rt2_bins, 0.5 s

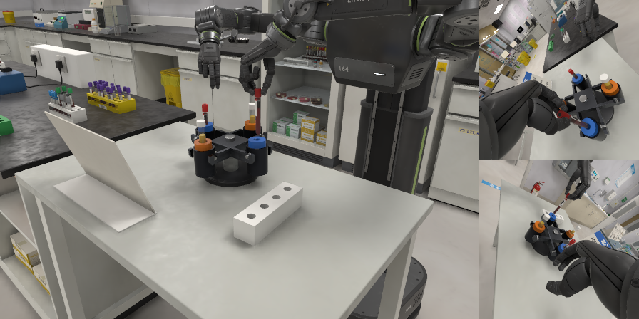R 433 -300 992, 0 1 -100, 62 78 1, 28, tips 13 19 105, 20 60 106, 5 59 106, -8 34 55, -18 32 50. L 530 -15 1039, 0 0 -100, -50 87 0, 10, tips 13 -25 104, 20 -47 105, 5 -49 105, -8 -34 51, -18 -34 46. Base. Camera 1102 586 1241, -59 -69 -41, -75 66 -1

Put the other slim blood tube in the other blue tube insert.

0 128 128 128 128 128 128 166 128 128 128 128 128 128 128 128 128 128 128 128 128 128 128 128 128 105 130 128 128 255 128 128 128 128 128 128 128 128 128 128 128 128 128 128 128 128 128 128
